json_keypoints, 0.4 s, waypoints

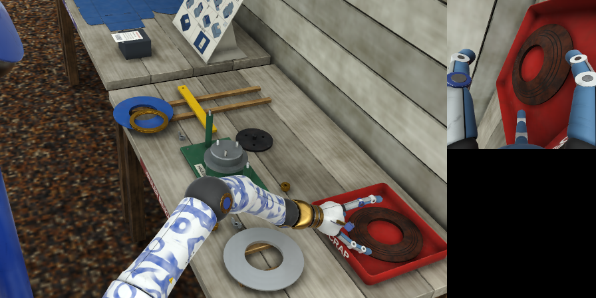R 800 261 69, 94 -12 -33, -32 4 -95, 142, tips 0 -82 146, 69 40 147, -74 43 145. Base. Camera 5 -497 1063, 35 72 -61, 92 -39 6
{"arm": {"points": [687.7, 275.5, 107.9, 826.4, 257.6, 145.3, 773.9, 264.3, -7.9], "thumb": [0.0, -82.1, 146.3], "index": [68.9, 39.8, 147.3], "middle": [-73.9, 42.5, 144.9]}, "base": [0.0, 0.0, 0.000]}

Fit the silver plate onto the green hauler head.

{"arm": {"points": [575.6, 284.2, 147.4, 706.8, 260.6, 203.8, 676.1, 266.6, 44.7], "thumb": [0.0, -81.7, 146.3], "index": [70.9, 40.8, 146.3], "middle": [-71.4, 40.7, 146.1]}, "base": [0.0, 0.1, 0.000]}
